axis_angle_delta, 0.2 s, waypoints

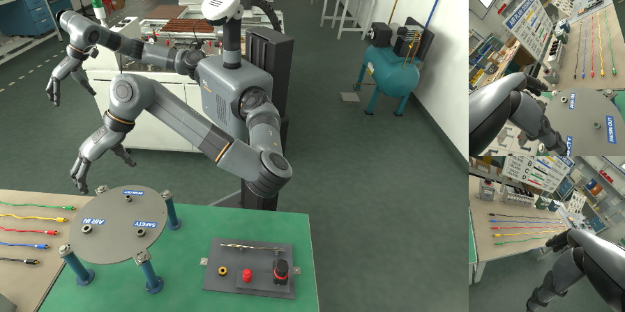R 569 -202 339, 0 0 -100, 100 0 0, 96, tips 17 -13 122, 29 106 123, 6 107 125, -18 107 121. L 564 239 333, 0 0 -100, -100 0 0, 96, tips 17 13 122, 29 -106 123, 6 -107 125, -18 -107 121. Base. Camera 561 819 802, -40 -64 -65, -84 54 -1

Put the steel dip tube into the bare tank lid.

right position: 0.0 0.1 0.1; rotation: -0.56 -0.83 0.02 0.1
left position: -0.1 0.0 0.0; rotation: -0.23 -0.97 0.06 0.1
base: 0.0 0.0 6.8
